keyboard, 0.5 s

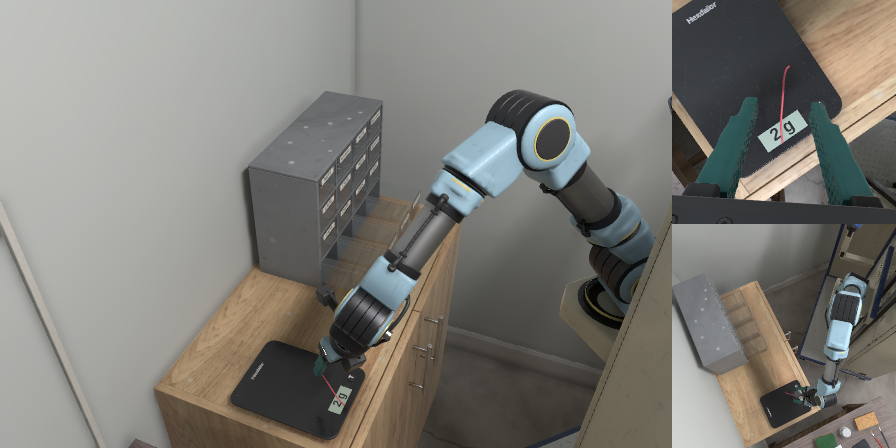R -17 845 703, -21 90 38, 89 1 46, 45. Camera 941, -1 60 80, 100 1 0

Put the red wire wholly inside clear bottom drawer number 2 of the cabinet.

> a7 f45 w9 x23
